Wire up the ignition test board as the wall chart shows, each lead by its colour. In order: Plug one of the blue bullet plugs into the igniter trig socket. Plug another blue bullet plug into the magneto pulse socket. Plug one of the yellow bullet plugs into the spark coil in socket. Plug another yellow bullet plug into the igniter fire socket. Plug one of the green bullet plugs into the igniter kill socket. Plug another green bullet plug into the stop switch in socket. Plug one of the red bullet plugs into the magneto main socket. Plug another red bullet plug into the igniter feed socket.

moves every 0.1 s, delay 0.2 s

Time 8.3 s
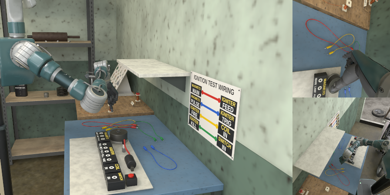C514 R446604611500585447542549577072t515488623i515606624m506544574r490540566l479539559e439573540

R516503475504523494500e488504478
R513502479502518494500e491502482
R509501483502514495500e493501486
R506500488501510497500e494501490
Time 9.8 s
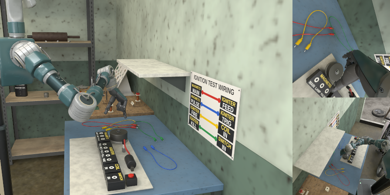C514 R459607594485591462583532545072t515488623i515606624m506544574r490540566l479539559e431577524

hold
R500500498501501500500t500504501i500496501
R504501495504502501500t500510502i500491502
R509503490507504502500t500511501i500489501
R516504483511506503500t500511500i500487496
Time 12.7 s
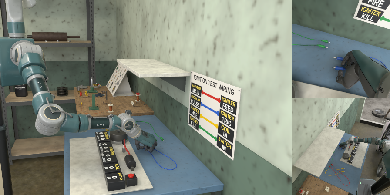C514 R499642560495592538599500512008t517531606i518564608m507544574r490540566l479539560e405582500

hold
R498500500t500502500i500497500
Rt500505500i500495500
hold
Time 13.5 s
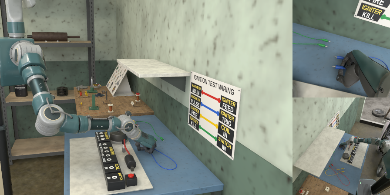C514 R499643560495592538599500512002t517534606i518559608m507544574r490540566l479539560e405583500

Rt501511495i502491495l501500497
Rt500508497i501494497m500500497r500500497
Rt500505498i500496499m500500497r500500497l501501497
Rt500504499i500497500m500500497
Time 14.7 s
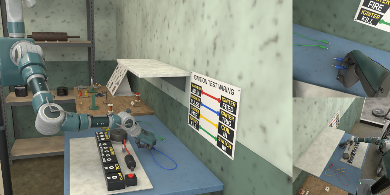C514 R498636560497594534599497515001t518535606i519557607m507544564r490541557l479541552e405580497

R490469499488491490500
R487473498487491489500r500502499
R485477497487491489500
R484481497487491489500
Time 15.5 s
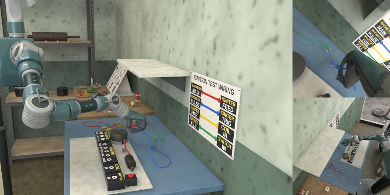C514 R489616556524597502586477546001t518535606i519557608m507545563r490543556l478542551e398569485

R478494497487492489500
R478495497486492489500
R478497497486492489500
R477498497486493490500
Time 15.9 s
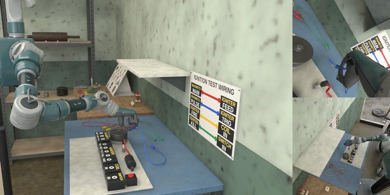C514 R481613554542590488575473560001t518535606i519557608m507545563r490543556l478542551e388570482

R477500498486493490500
R476501499486493489500
R476503499486493489500
R476503499486493490500
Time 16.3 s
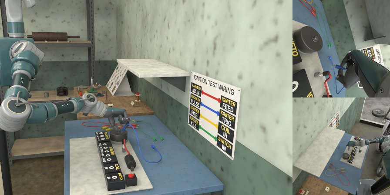C514 R472612551558578477563474573001t518535606i519557608m507545563r490543556l478542551e377572481

R476504500486493490500
R476505500485494490500e469505505
R477505501485494490500
R478506502485494490500
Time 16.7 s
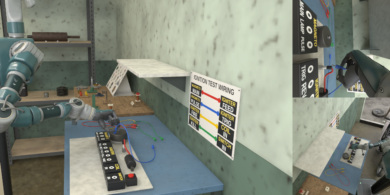C514 R463613550571564470553480582001t518535606i519557608m507545563r490543556l478542551e366574482

R479507502485494491500
R482508502485494491500
R486508502487495492500
R491507502490496494500
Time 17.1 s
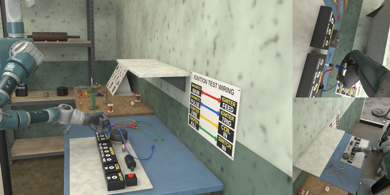C514 R454615550583543465542493591001t518535606i519557608m507545563r490543556l478542551e349578486

R496506501493497496500
R499504501496499498500
hold
hold
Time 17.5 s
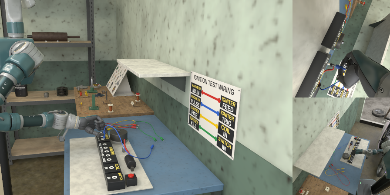C514 R452617550588532465538500593001t518535606i519557608m507545563r490543556l478542551e343580490

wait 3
R501500501
hold
hold
R500500502
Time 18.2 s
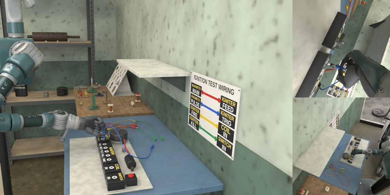C514 R452617550588533464538500593001t518535606i519557608m507545563r490543556l478542551e343580490

hold
hold
R500503501502501500500
R500505502504501500500
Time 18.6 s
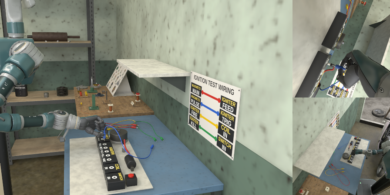C514 R452617550588533464538500593001t518535606i519557608m507545563r490543556l478542551e343580490

R500507503506502500500
R500508503506502500500
R499507502505501500500e493506510
R500506501e496504506
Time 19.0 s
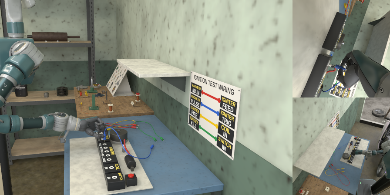C514 R452620551586536465540493591001t518535606i519557608m507545563r490543556l478542551e340583495

R500505501501500500500e498503505
R500504501e499502504
Re499501502
hold
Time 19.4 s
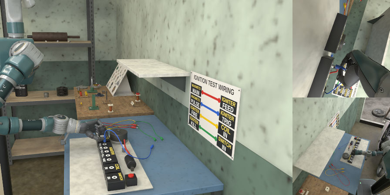C514 R452622551586537465541491591001t518535606i519557608m507545563r490543556l478542551e338585497

hold
hold
R500501501t501512494i502490495
R499503500t501513493i502488494
R499505500t501514492
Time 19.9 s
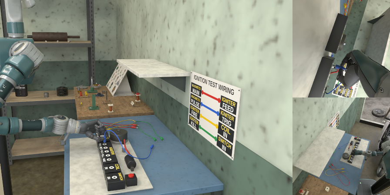C514 R452623551586537465541491591001t518535606i519557608m507545563r490543556l478542551e338585497

R500507500t502516490i502485491
R500507500t503519488i501482488
R500507500t505521486i503480486
R499507500t505523484i504479484
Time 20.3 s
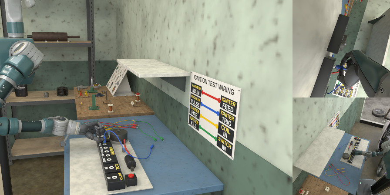C514 R452625550586537465540491591000t516536606i519557608m507545563r490543556l478542551e336586499

R499509500t506525482i505477482
R500510500t506526481i506476481
R500511499
R499509499
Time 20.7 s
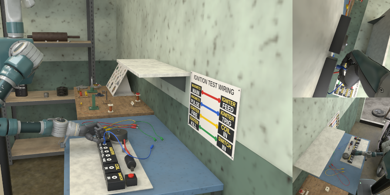C514 R451626550586537466540490591000t515537605i518557608m507545563r490543556l478542551e335587501

R498511499e496504508
R499513499e496504508
R499514499e497504507
R499513499e497503506
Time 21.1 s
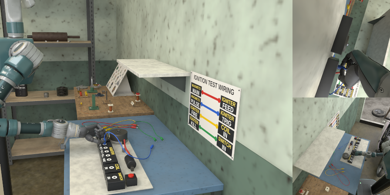C514 R452627550587536466540490591000t513538605i518557608m507545563r490543556l478542551e334588503

Rt509524483i506475480e498503504
R499511499
hold
R499510499499501501500
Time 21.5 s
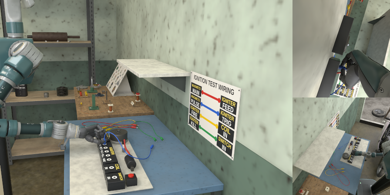C514 R452628550587536466540489591000t511538604i518557608m507545563r490543556l478542551e334588503

hold
hold
R499503499t505513493i503485491
R499498499t500501500i500499500
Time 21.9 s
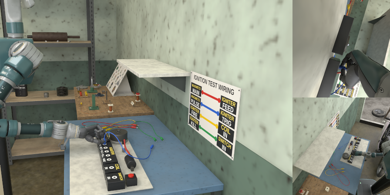C514 R452628550587536465541489591000t511538604i518558608m507545563r490543556l478542551e334588503

R499497499t500499500i500501500
Rt500498500
Rt500498499i500500499
Rt500497499i500501499
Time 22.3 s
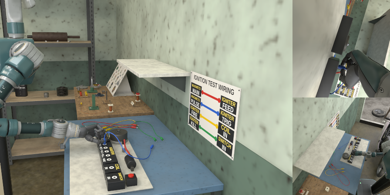C514 R451627550586537465541490591000t511537605i518560609m507545563r490543556l478542551e335587500

Rt502494501i499505499m500499504r500498504l500498502
Rt504495502m500499507r500499503l501497503
Rt505496502i499504499m500498507r500498507l501498505
Ri500501500m500500506r500499504
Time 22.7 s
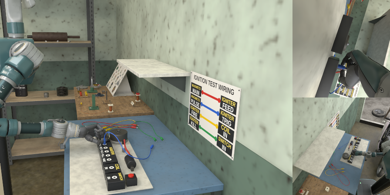C514 R451627549586537465541490591008t513531605i518564608m507544567r490542558l478540553e335587501

Rt502499501i500499500m500500504r500500504
Rr500500502l500500502
Rt501500500m499500502r500500502
Rt501500500r500500502l500500502
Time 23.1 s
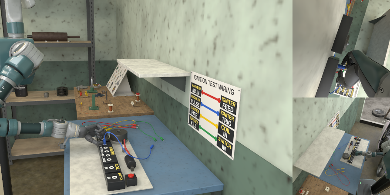C514 R451627550586537465541490591009t517530606i518565608m507543573r490541564l479539557e335587501

R499499502r500499502l500500502
R493495504t500503499i500497499m500501500r500499501l500500501
R487491508502501501500t500501500i500499500l500500501
R487488512507503502500t500503499i500497499l501500500
R492486515512505504500t500499501i500500501
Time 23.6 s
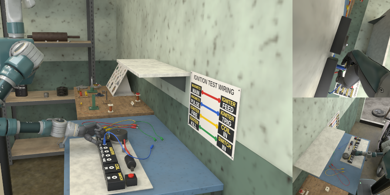C514 R448625551586538465542490590007t517531606i518563607m506544574r490540566l478539559e333585500

R500485518515506505500
R506485521515507506500
R511486521515507507500
R513487520516507507500e531513499
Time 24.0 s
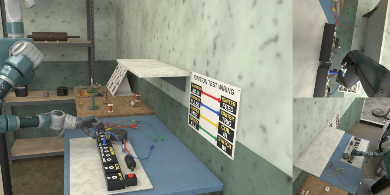C514 R447619558579551466551476583008t517530607i518564608m506544574r490540566l479539559e337587500

R516487518516508507500e532515503
R519488516515508508500e532517508
R521489514515508508500e531518511
R522490512515508507500e531517513
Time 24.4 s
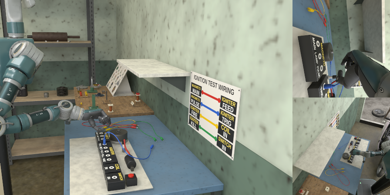C514 R453614566568567471563466570008t517530607i518564608m506544574r490540566l479539559e349593502

R523492510515508507500
R524494508515509508500
R525496506514509508500
R526498504514509508500
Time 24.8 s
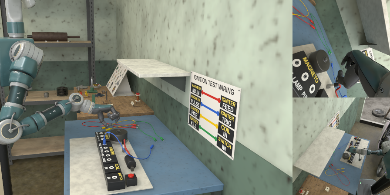C514 R461612570557579479574461555008t517530607i518564608m506544574r490540566l479539559e359599507

R526499501514509508500
R526501500514509508500
R527503498514510508500
R528506497514510508500
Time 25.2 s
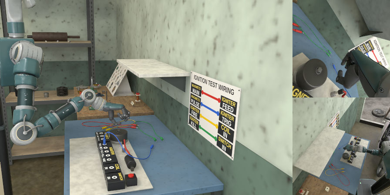C514 R474612572542590491587463534008t517530607i518564608m506544574r490540566l479539559e374605517

R528508496514510507500
R527509494513510507500
R527511492513510508500
R527514491513511508500
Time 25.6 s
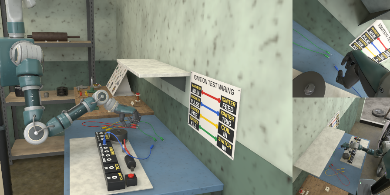C514 R486616572529595504595470513008t517530607i518564608m506544574r490540566l479539559e383607526

R526517490513511507500
R525519490513511507500
R523521490513511507500
R521523490513511507500
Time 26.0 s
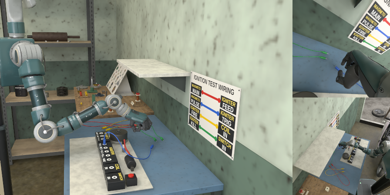C514 R498623568519596519598482493008t517530607i518564608m506544574r490540566l479539559e391607533

R517524491511511506500
R512522493510510505500
R506518496508507504500
R502513498506505503500
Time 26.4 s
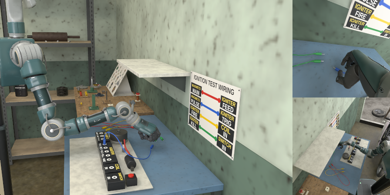C514 R506634565512594533597496476008t517530607i518564608m506544574r490540566l479539559e396607538

R500507499
hold
hold
hold
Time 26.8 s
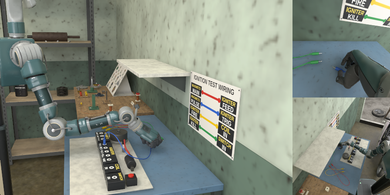C514 R507637565511592537596500471008t517530607i518564608m506544574r490540566l479539559e396607540

hold
hold
R498498499
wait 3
R499505500500501500500
